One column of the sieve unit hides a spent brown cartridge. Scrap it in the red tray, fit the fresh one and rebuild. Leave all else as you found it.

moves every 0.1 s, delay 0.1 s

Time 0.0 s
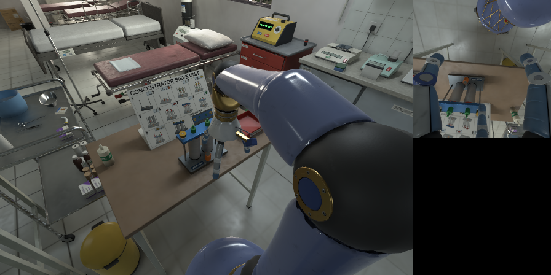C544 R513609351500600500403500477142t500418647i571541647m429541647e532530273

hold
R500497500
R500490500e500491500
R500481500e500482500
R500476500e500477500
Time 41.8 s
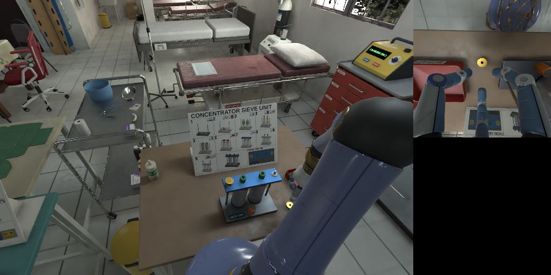C544 R587655347501600501403501526043t500471646i526515646m475514646e553537294

R487450500499508501500
R479458501500518501500
R472468501500533501500
R468478500499546501500
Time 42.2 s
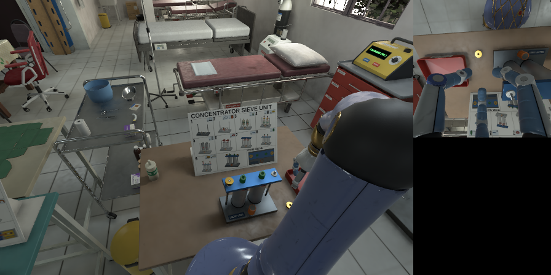C544 R580635348501600501410500543043t500471646i526515646m475515646e543533284

R464485500499553501500
R460488501500555501500
R457490501500555500500
R456492500499555501500
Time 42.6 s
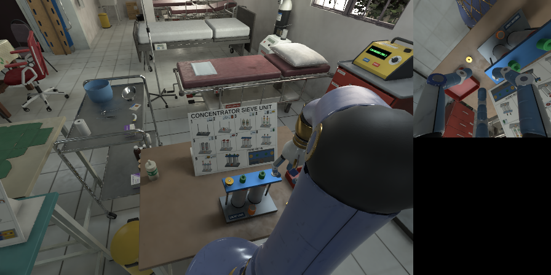C544 R565629347501600501465500594043t500471646i526515646m475515646e535531278

R455493500500554501500
R455492501500555501500
R455492501500554501500
R456492501500554501500
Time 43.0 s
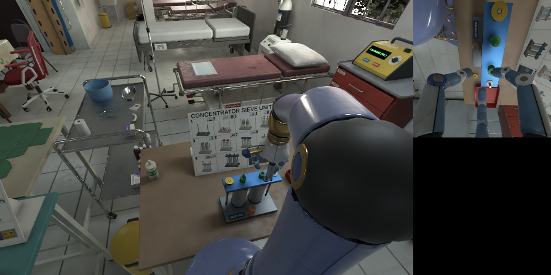C544 R546625348501600500543499590043t500471646i526515646m475515646e531530273

R456493500500554501500
R458495500500553501500
R464504501500546501500
R471514501500537500500
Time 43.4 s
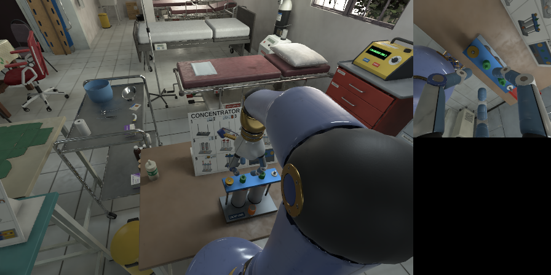C544 R528623348501600500594499535043t500471646i526515646m475515646e529530272

R483520500500521500500
R493519500500507501500
R499512500
R500504500
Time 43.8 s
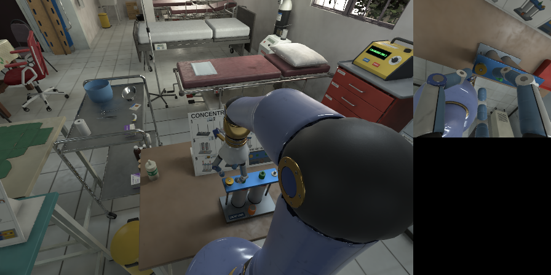C544 R521630348500600500600500509043t500471646i526515646m475515646e530531276

hold
hold
R500508500
R500517499
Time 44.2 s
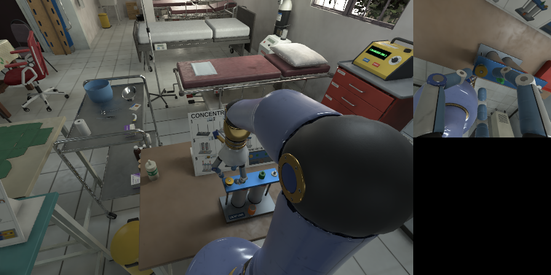C544 R521631348500600500600500509043t500471646i526515646m475515646e530531276

R500520500
R500518500t500502500i498499500m501499500
R500510500t500507500i493496500m506496500
R500503500501499500500t500503500i498499500m502499500
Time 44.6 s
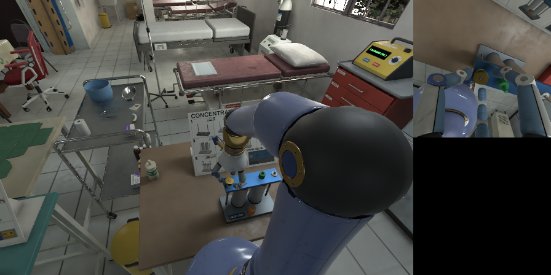C544 R521639347500600500600500509041t500472646i525514646m475514646e531531281

Rt500503499i494497498m505497499
R500500499500501500500t500501500i498499500m501500500
R500500500t500503501i497498501m503498501
Rt500503501i497499501
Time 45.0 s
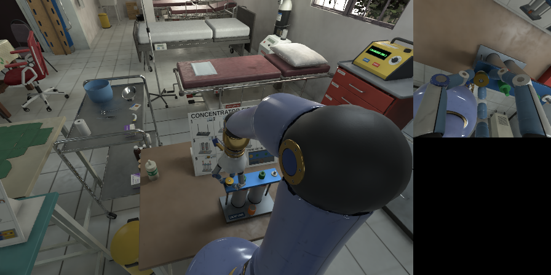C544 R521639347500600500600500509031t500476646i520511646m479512646e531531280

Rt500504500i497498500m503498500
Ri496498498m503498498
R500500500500496500500t500506497i492495496m508496496
R500500500500475500500t500508496i490494495m510494495
